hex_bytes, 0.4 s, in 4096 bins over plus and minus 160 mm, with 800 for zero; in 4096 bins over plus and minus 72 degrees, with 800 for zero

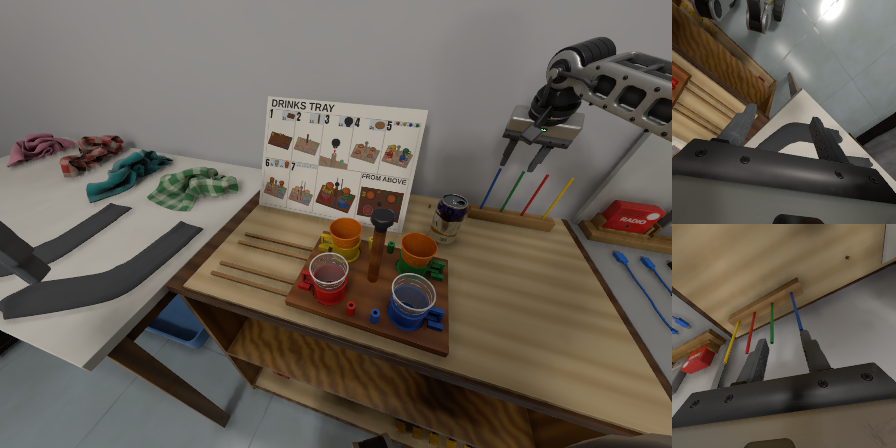R 421 259 509, 17 95 27, -84 0 54, 45. L -360 201 148, 0 100 0, -98 0 -22, 75. Base. Head -13 41. Camera 444, 0 66 75, 100 0 0

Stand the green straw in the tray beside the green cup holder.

6F771385E80B7ED81FA23800800800800800800528800800800800800
